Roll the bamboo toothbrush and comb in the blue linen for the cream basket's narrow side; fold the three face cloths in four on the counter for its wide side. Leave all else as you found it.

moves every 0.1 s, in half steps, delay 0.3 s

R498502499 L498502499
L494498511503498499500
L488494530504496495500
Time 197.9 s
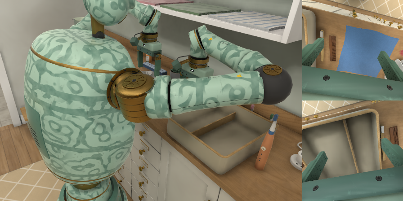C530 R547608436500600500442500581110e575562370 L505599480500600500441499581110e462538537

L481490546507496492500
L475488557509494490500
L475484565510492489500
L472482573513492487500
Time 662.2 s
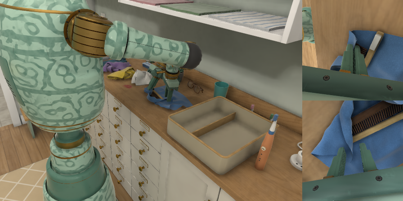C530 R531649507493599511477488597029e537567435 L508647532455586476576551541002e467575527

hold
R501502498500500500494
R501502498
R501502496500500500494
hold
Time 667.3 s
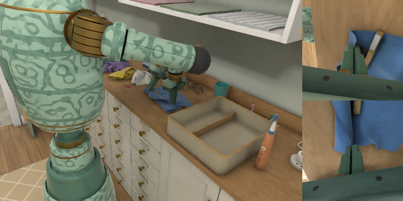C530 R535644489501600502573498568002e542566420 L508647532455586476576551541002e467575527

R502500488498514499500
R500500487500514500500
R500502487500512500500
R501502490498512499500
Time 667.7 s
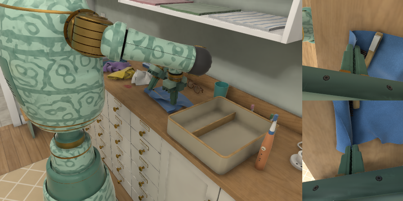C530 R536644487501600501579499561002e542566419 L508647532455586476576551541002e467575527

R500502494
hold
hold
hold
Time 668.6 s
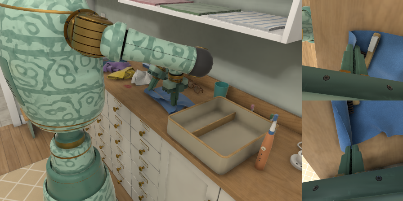C530 R536644484501600500584499554002e542566417 L508648530457587477577549541014e464578529

L500484500513498479500
L501482503514500475500
L499484508514500475497
L498492520511500480500
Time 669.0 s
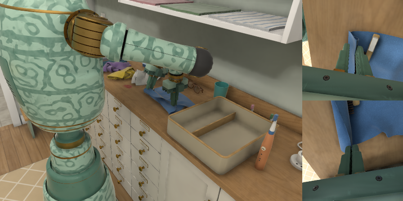C530 R536644484501600500584499554002e542566417 L507644531474596485582529548014e449592543

L496500532507500485500
L494508544506500487500e472510516
L494508551508500488497e472510516
L495510542507500490500
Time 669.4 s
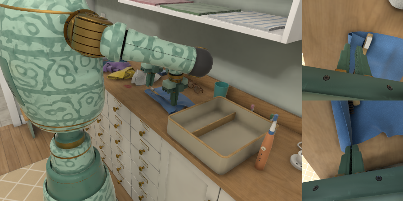C530 R536644484501600500584499554002e542566417 L507642535490599494586512550011e441596548

L499510529507500490500
L503514516504500493500
L502518507501500496497
L501522503
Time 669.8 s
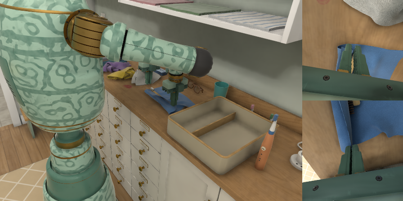C530 R536644484501600500584499554002e542566417 L506643544498600499586502550006e435598551

L502524501
L502526501
L500524500
L500516500
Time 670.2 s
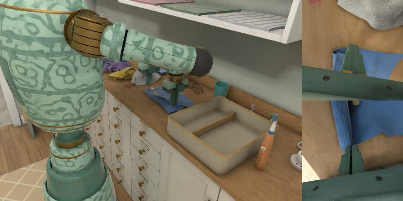C530 R536644484501600500584499554002e542566417 L506647545500600500586500550000e435600550

hold
L500502500
hold
hold
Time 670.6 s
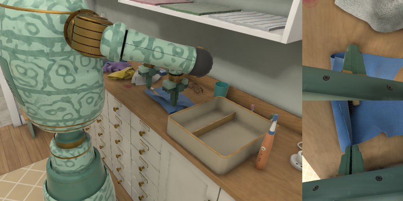C530 R536644484501600500584499554002e542566417 L506650545500600500586500550000e435600549

hold
L498502499
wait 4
L504506499
L508510501
L509510499
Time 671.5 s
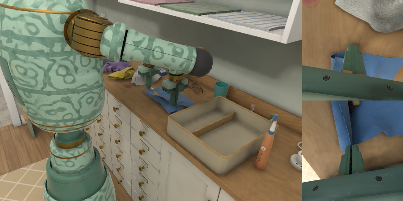C530 R536644484501600500584499554002e542566417 L506650545500600500586500550000e434600549

L508508496
L507504492
L505502491
L505502491
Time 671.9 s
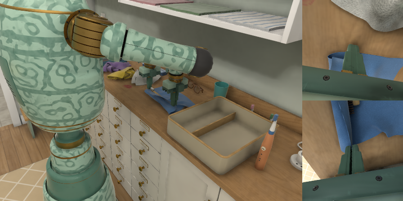C530 R536644484501600500584499554002e542566417 L508652545500600500586501550000e436600548

L506502489
L506502489
L506502489
L506502489
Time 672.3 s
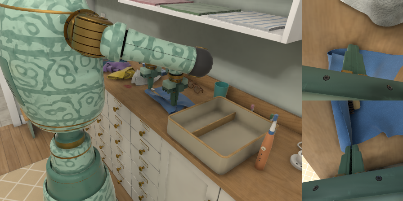C530 R536644484501600500584499554002e542566417 L509652543500600500586500550000e437600547

L505502491
L507502492
L507502490
L506502489
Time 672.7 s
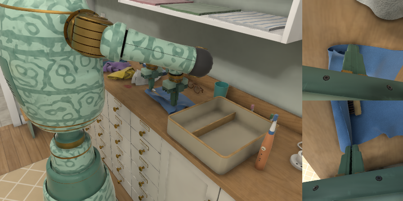C530 R536644484501600500584499554002e542566417 L510652541500600500586500550000e438600546

L506502489
L505502491
L505502491
L506502489
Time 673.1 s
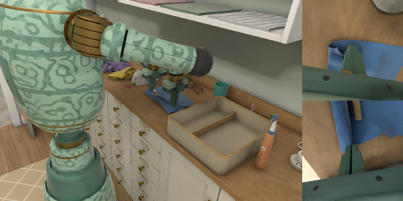C530 R536644484501600500584499554002e542566417 L512652539500600500586500550000e440600544

L506502489
L506502489
L505502491
L504502493
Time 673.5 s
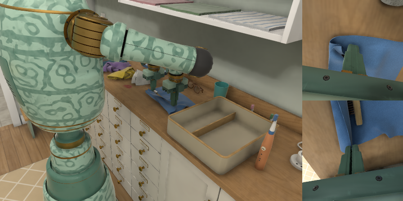C530 R536644484501600500584499554002e542566417 L513652536500600500586500550000e441600543

hold
hold
hold
L499502502
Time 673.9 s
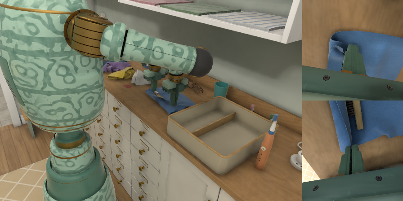C530 R536644484501600500584499554002e542566417 L514652535500600500586500550000e442599542

L496502511
L491500520
L489498522
L490492518500500500509
L492474512
L493460508500500500512
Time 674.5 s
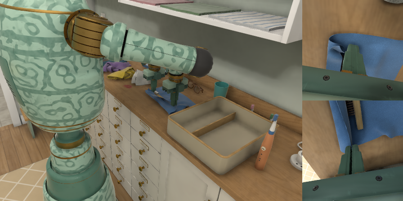C530 R536644484501600500584499554002e542566417 L513651538500600500586500550000e440599544

L495462503503500497500
L494472498507500492516
L494486494510500482500
L493496489514500475512
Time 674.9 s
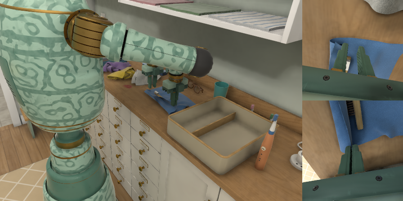C530 R536644484501600500584499554002e542566417 L511645540501600500586499550020e439598547

L490500484515498473500
L488500479514498475508
L490500480512500481500e468520494
L492500480509500484500
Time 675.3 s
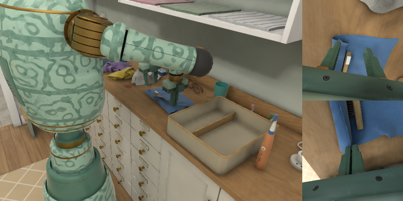C530 R536644484501600500584499554002e542566417 L510641539515598509585482550048e431603549

R500502500 L494500487505500491500
hold
hold
hold
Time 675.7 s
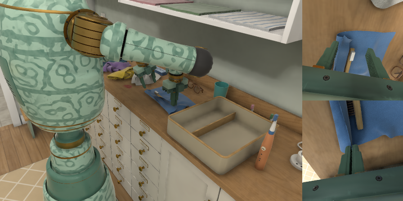C530 R536644484501600500584499554002e542566417 L508641535528595516581468548056e426606548

hold
L499506502
L498510506
L498512506
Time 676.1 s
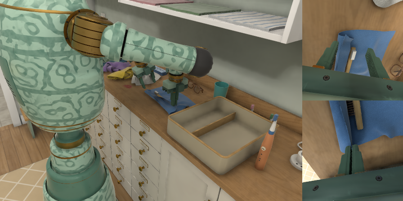C530 R536644484501600500584499554002e542566417 L507641534529594517581466548056e425606548

L496510505
L496512505
L499514504
L501518503
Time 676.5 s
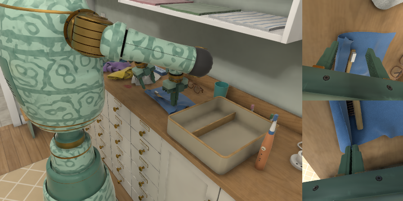C530 R536644484501600500584499554002e542566417 L507642535529594517581466548056e424606548

L501520503
L502520501
L502518501
L507514504
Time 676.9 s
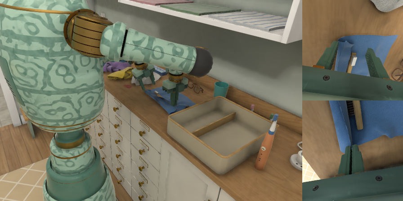C530 R536644484501600500584499554002e542566417 L507646536529594517581466548056e423607548

L511508506
L513504506
L513502506
L510502507
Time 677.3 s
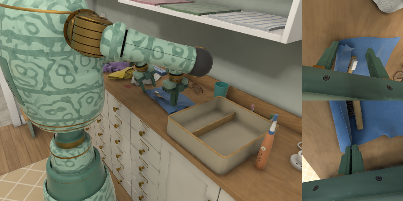C530 R536644484501600500584499554002e542566417 L508648537529594517581467548056e424607548

L508502507
L509502505
L507502504
L504502501
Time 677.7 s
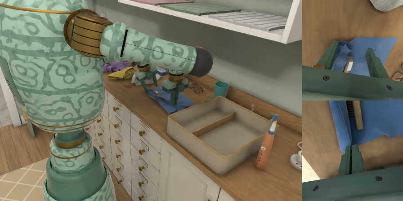C530 R536644484501600500584499554002e542566417 L511648539529594517581467548056e426606548

hold
hold
hold
L494502498
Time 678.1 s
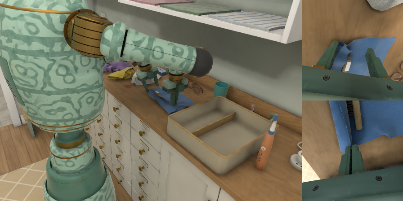C530 R536644484501600500584499554002e542566417 L512648539529594517581466548056e427605548

L489502494
L484500491
L482498490
L483494493
L487490494
L491486495
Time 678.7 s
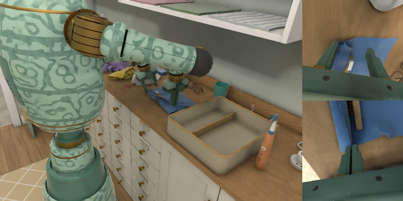C530 R536644484501600500584499554002e542566417 L509648537529594517581466548056e424606548

L494484498
L497486501
L498488499
L500492500
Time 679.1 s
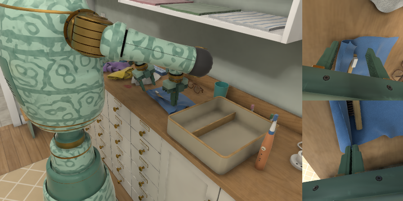C530 R536644484501600500584499554002e542566417 L507645536529594517581466548056e423606549

L500498500
hold
hold
L506502502500508500500
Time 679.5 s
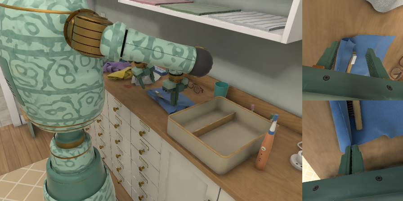C530 R536644484501600500584499554002e542566417 L507642536529594517581466548056e423606549

L510502501501516498500
L512504502501520498500
L512506502500522500500
L508506501500520500500
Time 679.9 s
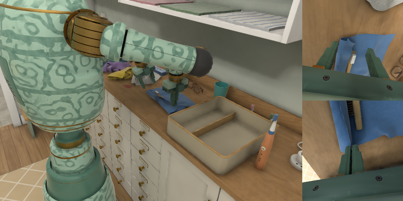C530 R536644484501600500584499554002e542566417 L508642537530594516583466544056e424606549

L504508499500514500500
L502514501500508500500
L500516500
L500518500
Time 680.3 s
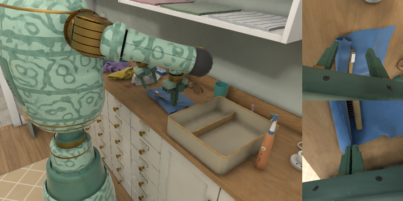C530 R536644484501600500584499554002e542566417 L510643537532594511589466531056e424604551

L500518500
L500518500
L500516500
L499510497
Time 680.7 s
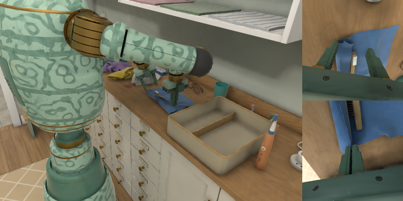C530 R536644484501600500584499554002e542566417 L510647537532594511589466530056e423605551

hold
hold
hold
L500500500
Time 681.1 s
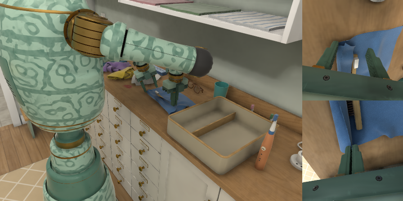C530 R536644484501600500584499554002e542566417 L510648537532594511589466530056e423605551

L498496499
L496492499
L497490497
L501490498
L504492501
L510496503
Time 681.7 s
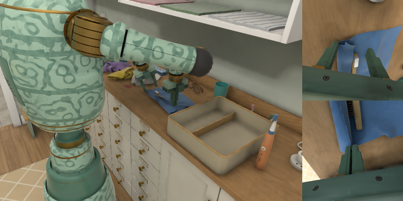C530 R536644484501600500584499554002e542566417 L509647537532594511589466530056e423605551

L513500504
L511508506
L505512504
L502514501
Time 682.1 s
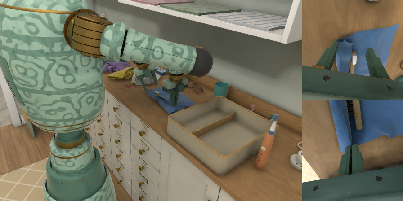C530 R536644484501600500584499554002e542566417 L511645537532594511589466530056e425604551

L500514500
L500512500
L500510500
L500508500
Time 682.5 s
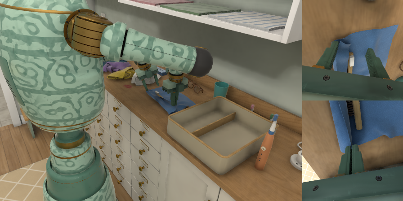C530 R536644484501600500584499554002e542566417 L512647538532594511589466530056e425604550

hold
hold
hold
L502502501
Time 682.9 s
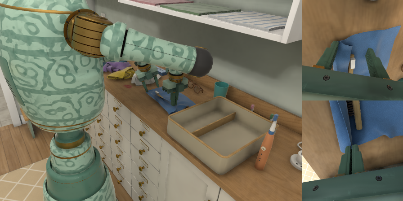C530 R536644484501600500584499554002e542566417 L512649538532594511589466530056e425605550

L504502501
L508500502
L510500503
L510500501
L510500503
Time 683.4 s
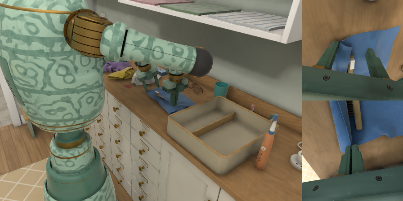C530 R536644484501600500584499554002e542566417 L513649538532594511589466530056e425605550

L508500502
L506500502
hold
hold
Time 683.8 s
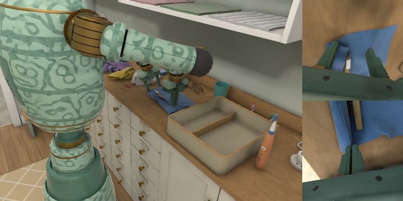C530 R536644484501600500584499554002e542566417 L515648539532594511589466530056e428604550

L500502500
hold
L500500500
R502502501499502504500 L500494500
R504502501498502508500 L499486502
R503502503496500507500 L499482502
R503504503495500509500 L499482502
